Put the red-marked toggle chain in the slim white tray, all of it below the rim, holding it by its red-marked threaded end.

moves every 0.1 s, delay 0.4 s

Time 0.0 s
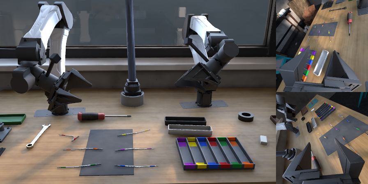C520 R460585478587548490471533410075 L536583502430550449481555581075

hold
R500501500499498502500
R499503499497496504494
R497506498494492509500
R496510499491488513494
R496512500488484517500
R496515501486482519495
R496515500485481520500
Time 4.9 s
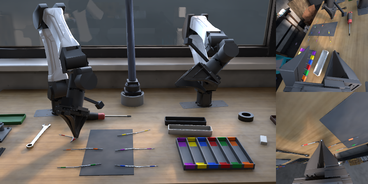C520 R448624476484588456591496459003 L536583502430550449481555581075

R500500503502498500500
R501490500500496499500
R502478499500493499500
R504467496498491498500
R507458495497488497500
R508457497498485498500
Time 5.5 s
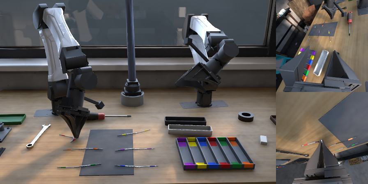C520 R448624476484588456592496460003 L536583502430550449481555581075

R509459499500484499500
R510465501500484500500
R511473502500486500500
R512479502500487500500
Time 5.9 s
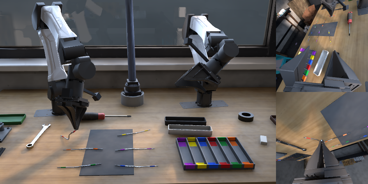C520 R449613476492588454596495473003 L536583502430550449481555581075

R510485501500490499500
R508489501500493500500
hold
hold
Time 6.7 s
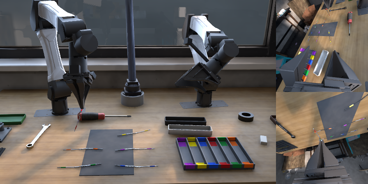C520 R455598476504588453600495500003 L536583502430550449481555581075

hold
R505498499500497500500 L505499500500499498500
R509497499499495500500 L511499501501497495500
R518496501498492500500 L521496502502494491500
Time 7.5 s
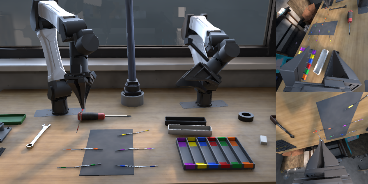C520 R457598477506588453600496503003 L539584502433554448481555581075

R553495502498479499500 L540497505506491483500
R554496503498479500500 L541497506505490484500
R555496505497478500500 L541497507505490484500
R554497507498478499500 L540497507506491484500
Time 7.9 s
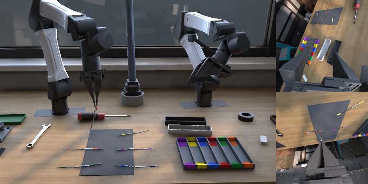C520 R470596479515588454597496524003 L552582504452568445482554582075

R553497509498478499500 L539496506506491483500
R554497509498477499500 L541495506505490482500
R552498508498478500500 L541495505505490483500
R552500509498478500500 L542494506505490482500
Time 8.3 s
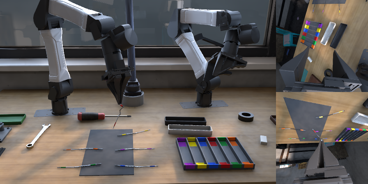C520 R490595480527587458587498550003 L568582506475580445483552584075

R552502510499478500500 L541494506505491482500
R552502510499477500500 L539495505505491484500
R552501509499477500500 L535495504504491485500
R550502509499478500500 L528495502503493488500
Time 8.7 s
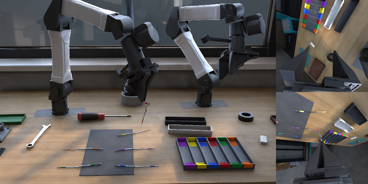C520 R509594483538586465569499573003 L583581508501587450484549585075

R548503508499478501500 L520496501502495492500
R547506509499479501500 L512496501
R545508510499480500500
R538510511500482501500 L504496499499499498500
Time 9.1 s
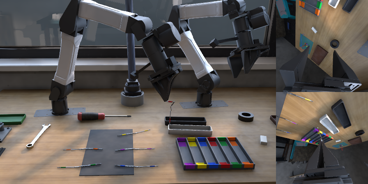C520 R529594486547585476545501590003 L596580510524587457484547587075

R529509509500485501500 L503497499
R521508507500489501500
R515506506500493501500
R509505505
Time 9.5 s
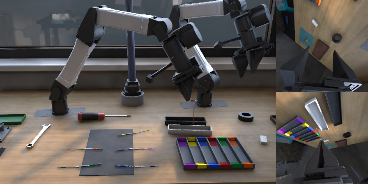C520 R547595488553584487519503598003 L599579510528587459483546587075

hold
hold
hold
hold
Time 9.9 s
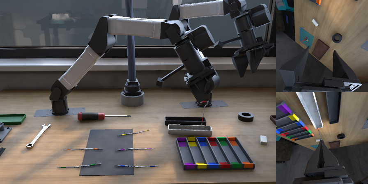C520 R554596490553584493508503600003 L600579510529587459483547587075

hold
hold
R502508499502498500500
R503512495503498499500
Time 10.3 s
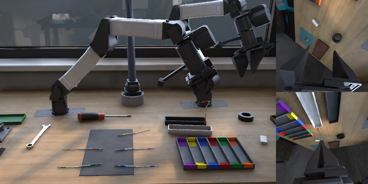C520 R555596490553584493507503600003 L600579510529587459483547587075

R501515496503498498500
R495517496502499499500
R483516496
R475508495
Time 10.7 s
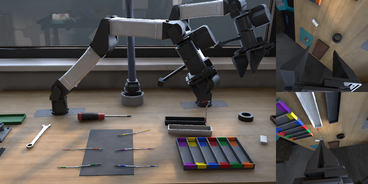C520 R555596489554584494507502600003 L600579510529587459483547587075

R472503494
R474502493499500497500
R475508495
R476513497500499499500
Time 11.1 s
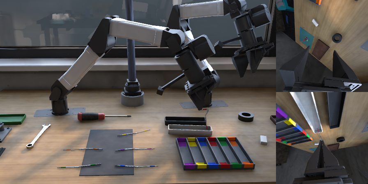C520 R551605488553585497506500600003 L600579510529587459483547587075

R477518497500499500500
R480519496
R486521498501500501500
R492521499501500501500
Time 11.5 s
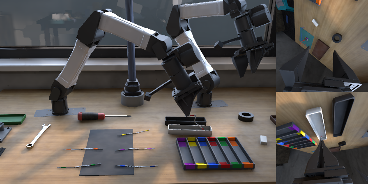C520 R541609486554584496506500600003 L600579510529587459483547587075

R498518500
R500519500
R499515500
R498512500
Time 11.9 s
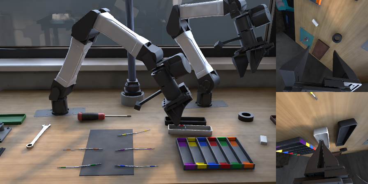C520 R534619486552585497506499600003 L600579510529587459483547587075

R498509501501499502500
hold
hold
R498507500501500502510
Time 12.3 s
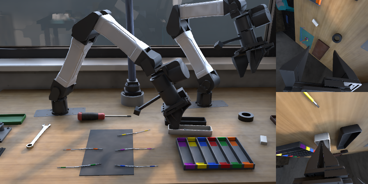C520 R534622486553585497506500600003 L600579510529587459483547587075

R498507501501500502506
hold
hold
R498505500
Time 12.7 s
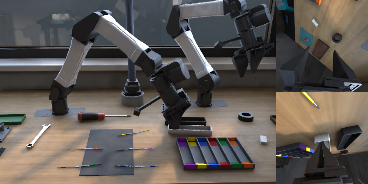C520 R534622486553585497506500600003 L600579510529587459483547587075

R500495500500500500500
R501482500500500499500
R500469498499501499500
R500458500499500499517
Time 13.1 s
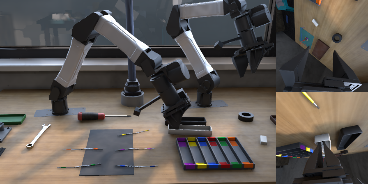C520 R534622486553585497506500600008 L600579510529587459483547587075

R494451497498501498500
R486451497498501498535
R479456499498500499500
R478463499498500499507
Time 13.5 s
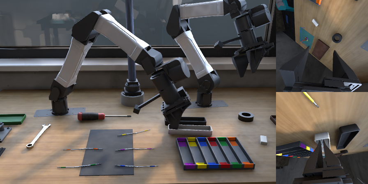C520 R533618486551586497506500600008 L600579510529587459483547587075

R482471499499500499500
R488478499
R493487500
R497491500
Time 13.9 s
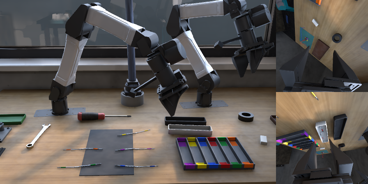C520 R528603486552586496506501600050 L600579510529587459483547587075

hold
hold
hold
hold
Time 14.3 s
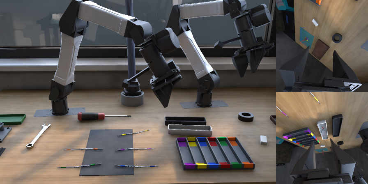C520 R524597486551586496506501600050 L600579510529587459483547587075

hold
hold
hold
hold
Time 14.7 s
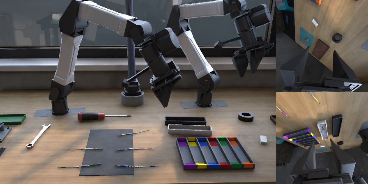C520 R524597486551586496506501600050 L600579510529587459483547587075

hold
hold
hold
hold
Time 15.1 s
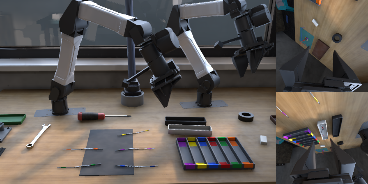C520 R524597486551586496506501600050 L600579510529587459483547587075

done
